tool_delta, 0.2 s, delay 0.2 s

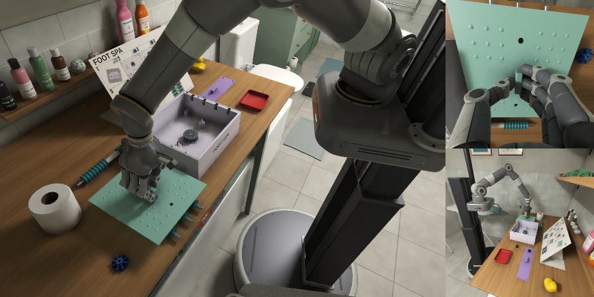R -178 643 496, -2 100 -4, -48 -5 -88, 9, tips 0 -19 175, 30 10 178, 0 13 177, -30 11 177. Base. Camera 731, 4 69 72, 100 -6 0

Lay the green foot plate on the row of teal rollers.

R499499504500500500491t500517493i500491496m500491496r500492496 B500500500
